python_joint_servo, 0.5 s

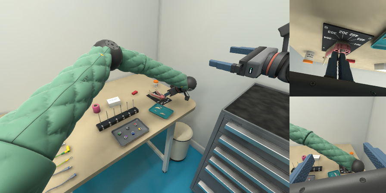R joints 124 71 -110 138 29 -21 -116, 650 -165 1234, 71 70 -7, 70 -68 23, 110. L joints 102 6 -125 73 -108 87 -57, 963 22 860, 40 60 -69, -81 59 4, 5. Torso joints 585. Camera 150 13 1365, 82 17 -55, 20 -98 -1
right.servo_j([2.164, 1.245, -1.919, 2.411, 0.503, -0.361, -2.018])
right.gripper.move(0.110)
left.servo_j([1.781, 0.097, -2.177, 1.280, -1.889, 1.520, -0.992])
left.gripper.move(0.005)
torso.move(0.585)

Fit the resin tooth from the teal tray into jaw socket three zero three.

left.servo_j([1.770, 0.094, -2.181, 1.272, -1.893, 1.516, -0.989])
left.gripper.move(0.007)
